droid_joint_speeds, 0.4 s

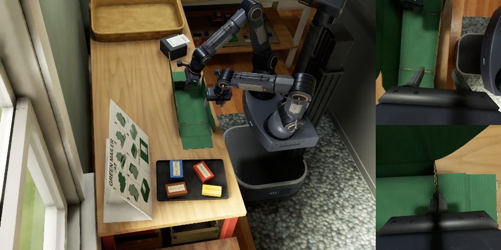R joints -36 30 -24 103 -20 38 29, 510 -119 757, 33 0 -95, -2 -100 0, 2. L joints 3 15 29 103 -15 62 -62, 415 90 842, 7 -26 -96, -100 3 -8, 70. Torso joints 283. Base. Camera 858 1285 2152, -17 -63 -76, -98 19 6

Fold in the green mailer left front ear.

[0.00, 0.00, 0.00, 0.01, 0.00, 0.00, 0.00, 1.00, 0.35, -0.47, -0.13, 0.56, 0.27, -0.16, -0.57, 0.36, 0.000, 0.000, 0.000, 0.000]
